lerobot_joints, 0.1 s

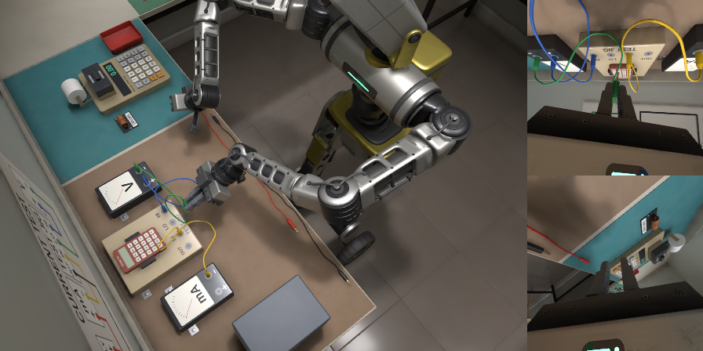R joints 96 57 -123 110 51 -92 -10, 431 -402 113, 18 -65 -74, 91 -18 38, 21. L joints 86 1 -110 78 31 -61 85, 585 -81 139, 79 -13 -60, 27 95 14, 11. Torso joints 463. Base. Camera 703 400 1182, -28 -37 -89, -81 59 1
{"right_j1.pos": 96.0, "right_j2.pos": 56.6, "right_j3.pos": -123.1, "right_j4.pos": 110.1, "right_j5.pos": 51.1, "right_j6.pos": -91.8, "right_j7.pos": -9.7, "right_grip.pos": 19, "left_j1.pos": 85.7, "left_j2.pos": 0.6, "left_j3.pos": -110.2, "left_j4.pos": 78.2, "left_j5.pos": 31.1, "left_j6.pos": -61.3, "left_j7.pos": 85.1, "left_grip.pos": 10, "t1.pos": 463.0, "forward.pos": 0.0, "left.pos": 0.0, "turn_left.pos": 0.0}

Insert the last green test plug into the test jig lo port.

{"right_j1.pos": 96.1, "right_j2.pos": 57.3, "right_j3.pos": -124.1, "right_j4.pos": 109.5, "right_j5.pos": 53.7, "right_j6.pos": -92.1, "right_j7.pos": -18.1, "right_grip.pos": 19, "left_j1.pos": 80.0, "left_j2.pos": -2.0, "left_j3.pos": -109.7, "left_j4.pos": 65.4, "left_j5.pos": 27.2, "left_j6.pos": -49.2, "left_j7.pos": 86.4, "left_grip.pos": 0, "t1.pos": 467.3, "forward.pos": 0.0, "left.pos": 0.0, "turn_left.pos": 0.0}
